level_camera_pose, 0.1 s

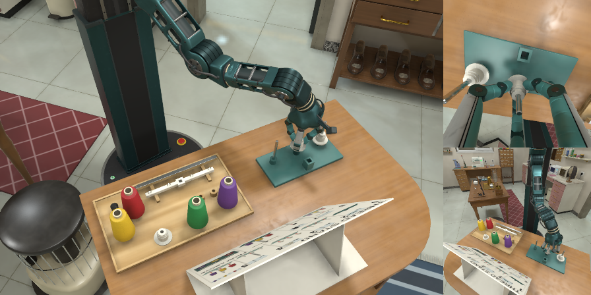R 245 883 751, 1 100 -2, -99 0 -17, 21, tips 0 -18 152, 18 10 152, -16 9 151. Camera 950, 1 77 63, 100 -1 0
R561721438501600498401500483021t500500500i500500500m500500500

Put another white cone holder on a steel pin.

R561724438501600498401500483007t500511495i485491492m514494493
